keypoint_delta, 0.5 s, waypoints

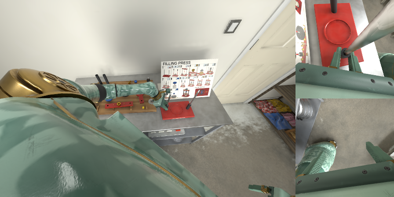R 548 638 -115, 0 100 0, 77 0 -64, 110. L 135 614 361, 60 78 -17, -28 0 -96, 20. Base. Head 40 55. Camera 1481, 0 82 58, 100 0 0

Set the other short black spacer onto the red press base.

R500500500 L500512500504500511498500489
